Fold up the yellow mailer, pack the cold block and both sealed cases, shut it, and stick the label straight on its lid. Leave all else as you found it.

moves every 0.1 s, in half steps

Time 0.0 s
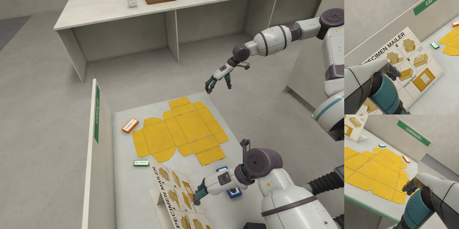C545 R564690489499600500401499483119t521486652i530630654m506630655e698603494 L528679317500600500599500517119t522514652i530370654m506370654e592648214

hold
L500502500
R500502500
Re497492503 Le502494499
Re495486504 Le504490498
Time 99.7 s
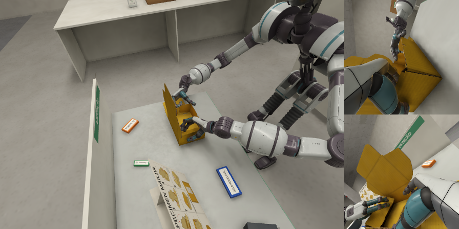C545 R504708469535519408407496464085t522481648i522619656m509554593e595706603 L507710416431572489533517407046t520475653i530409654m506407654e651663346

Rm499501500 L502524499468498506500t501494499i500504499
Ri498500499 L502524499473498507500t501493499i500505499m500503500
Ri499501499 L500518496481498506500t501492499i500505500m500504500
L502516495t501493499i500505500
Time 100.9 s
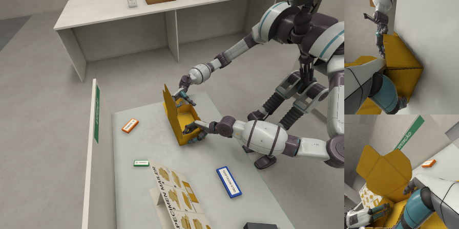C545 R504708469535519408407496464081t522485651i522620655m508554593e595706603 L509716412428564474534500406020t521459651i530417654m506419653e653667347

Lt501492499i500514497m500503500
Rm501500501 Lt502490498i500514497m500503500
Ri498500499 Lt502488497i500516496m500504500
Lt502487496i500517495m500505499
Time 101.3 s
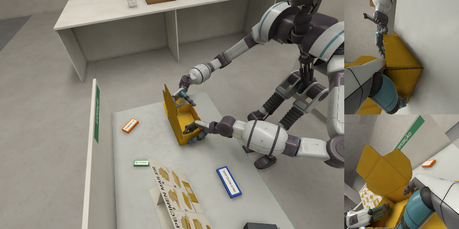C545 R504707469535519408407496463080t521486652i522619655m509554593e595706603 L509716412428564474534500406017t521458651i530419654m506422653e653667347

Ri498501499 Lt502486496i500517495m500505499
Ri498501500 Lt502485495i499517494m500505498
Rm499501500 Lt503484495m500506498
Ri498500500 Lt503483495i499517495
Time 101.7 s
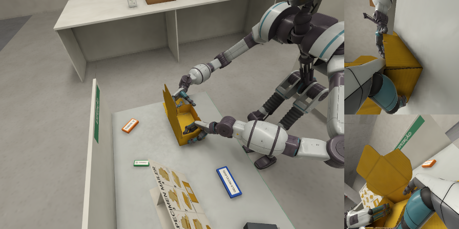C545 R504707469535519408407496463080t521486652i522619655m509554593e595706603 L509716411428564474534500406013t520456651i530422654m506424653e653667347

Lt503486496i500515495
Ri498500499
Lt503485496i500515495m501506498
Li499515495
Ri497500500m500500499
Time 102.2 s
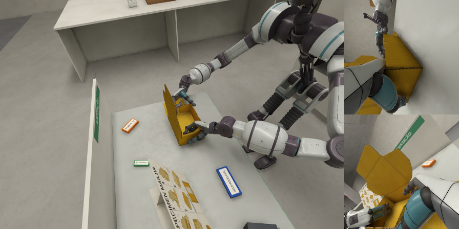C545 R504707469535519408407496463079t521486652i522618655m508555593e595706603 L509716411428564474534500406012t521456652i530423654m506425653e653667347

Ri498499501m500499499
hold
Ri498500500
Ri498500499
Ri497502499m501500500
hold
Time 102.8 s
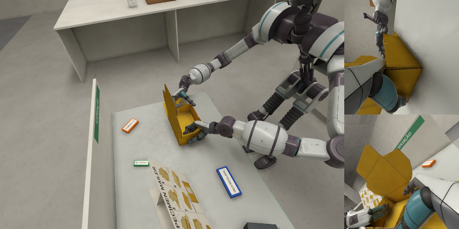C545 R504707469535519408407496463080t521486652i522619655m509554593e595706603 L509716411428564474534500406011t521456652i529424654m506425653e653667347

Ri497503499
Ri498502499
Ri498502499
Ri498503499
Rm499500500
hold
Ri498502499 Lt504485495m500506497
hold
L497504499500504500500t504488497i500511497
Ri498503499 L494510496499510503500t503492498i500509498m500504498
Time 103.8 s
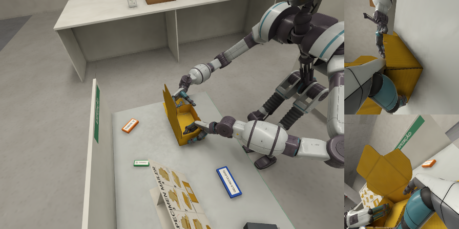C545 R504708469535519408407496463080t521486652i522621655m508554593e595706603 L509716411428564475533500406011t521456652i529424654m506425653e653666346

L489518494497512508500t503493499i500508498
L485528491496508510500t503493498m500502499
Rm500500501 L485536491496504510500
Ri498501499 L485544489496502512500t500491497i500504498m500499501
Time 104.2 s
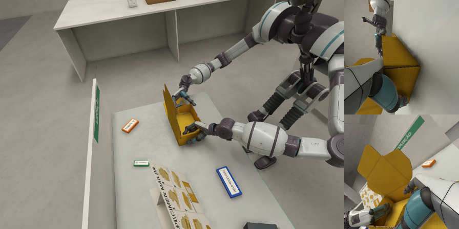C545 R505707469535519408407496463081t521486652i522622655m508554593e595706603 L507716411424561477529499404010t522458652i530427653m506427652e652665346

L485548489496502517500i500503499
Ri498500500 L485550489t500493498i500501500m500498501
Rm501500500 L485550489i500500501
Ri499499500 Lt501494499
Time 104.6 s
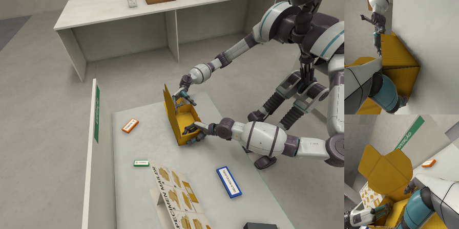C545 R505707469535519408407496464082t521486652i521623655m508554594e595706603 L507717411425562476530499405010t521458652i530429653m506426653e652666347

Rm500500499
Rm500500499 Li500500499
hold
Lt502494498
Ri499501500
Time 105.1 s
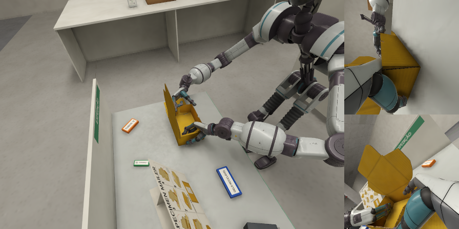C545 R505707469535519408407496464080t521486652i522620655m509554593e595706603 L507717411426562476530498405011t520458652i530429652m506425653e651666347

Ri499500500
Lt502493498m500501500
hold
Rm499500500
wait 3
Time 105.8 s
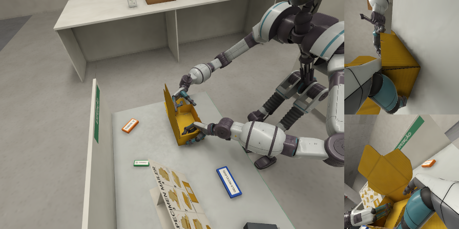C545 R505707469535519408407496464080t521486652i522619655m508554593e595706603 L506717411426562476530498405010t520458652i530428652m506426653e651666347

Lt502493499
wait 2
Rm501500500
hold
Ri500501500m501500501
L491544489498506522500
Ri500502499
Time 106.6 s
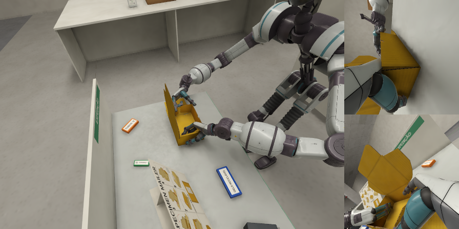C545 R505707469535519408407496464080t521486652i523619656m509554593e595706603 L506717411426562476530499405010t520458653i530428652m506426653e651666347

Ri499502499 Li500501500
Rm499500500 Lt502493498
Ri499502500
Rm499500499 L492544490i500501500
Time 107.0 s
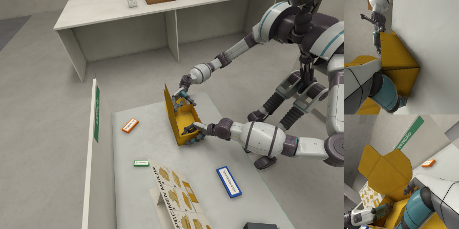C545 R505707469535519408407496464080t521486652i523620655m508554593e595706604 L506717411426562476530499405010t520458652i530429653m506426653e651665347

hold
hold
Ri498501499
Ri498502499 L494538491497506519500t503487497i500505499m500502500
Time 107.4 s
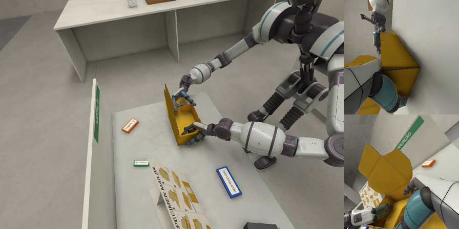C545 R505707469535519408407496464080t521486652i522619655m508554593e595706603 L506717411426563476529499404010t520458652i530429653m506426653e651665347

Rm501500500 L495522493499510513500t504477492i500511496m500506498
R493504499i498503499 L495508493496512506500t505471488i500515494m500508497e494462485
R495490498i498503499 L495498498484510498500t505471488
R496482500m500500501 L494492502479508496500t504472488i499515494m500506498
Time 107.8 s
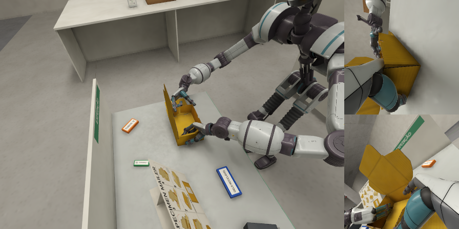C545 R504706469535519408407497464081t521486652i521621655m509554593e594705604 L506717410428565475525491404004t521454652i531430653m506430652e647659345

R498484501 L498492505484506498500t504473489
L502496499500504504500
R502500499t501501500i501505499 L503502497523502508500m500504498
Ri501507498 L503504492541500511500e537516491
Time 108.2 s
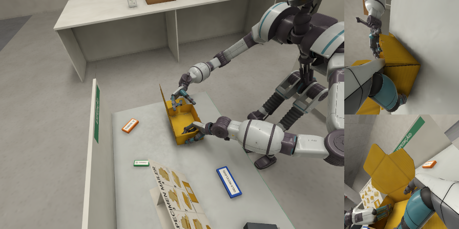C545 R504704469535519408407497464083t521486652i521625654m509554593e593704605 L506716411427565480524497403003t521454652i530431653m506430652e647657345

L501502491546500512500e545540499
Ri500504499 L501504493544500512500e548566511
L502502495532502511500t504473489m501507497
hold
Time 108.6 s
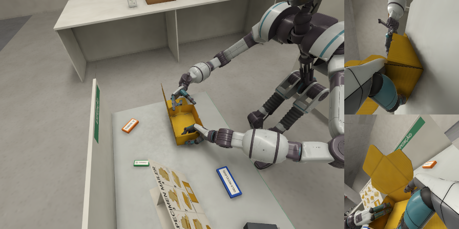C545 R504704469535519408407497464086t522485651i522630653m509554593e593704605 L506716410424564495525522406004t519454652i530433652m506427653e654665346

Rt500502501m500500499 L501502502495504504500
L499502509478504498500e483476496
Rt499501500 L498502512466504496500e472468496
L498502512466502496500e474476500
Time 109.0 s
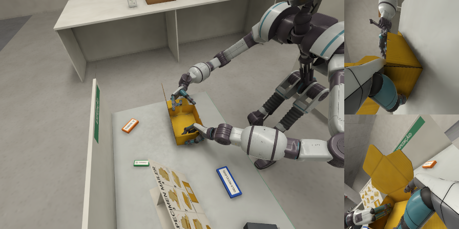C545 R504705469535519408407497463086t522485651i522630653m509554593e593704605 L505716410425565486524506403004t520454652i530432653m506429653e651662345

L500498506480500498500
hold
L501500502498500501500
Rt499503501
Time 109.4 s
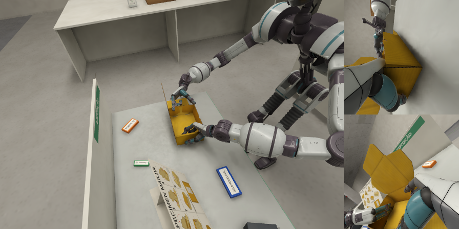C545 R504705469536519408407497463086t522485651i521630653m509554593e593704605 L506716410426564482524500403003t520455652i530432653m506430652e649660345

hold
Rt499503500
Rt499504500
Rt499505500
Rt499507502
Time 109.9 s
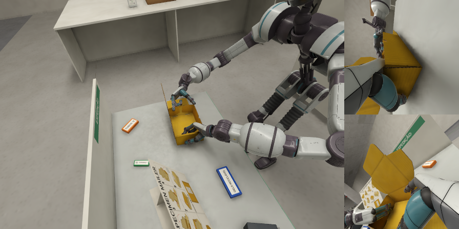C545 R504705469536519408407497463084t522487651i521630653m509554593e593704605 L506716410426564482524500403003t520455652i530432653m506430652e649660345

Rt499506502
hold
hold
hold
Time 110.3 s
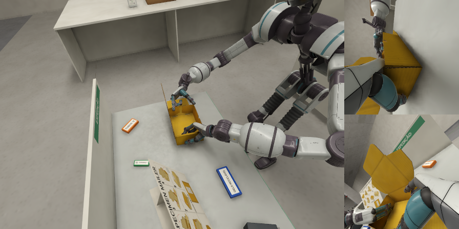C545 R504705469536519409407497463083t522488652i521630653m509554593e593704605 L505716410426564482524500403003t520455652i530432653m506430652e649660345

hold
Rt499504500
hold
hold
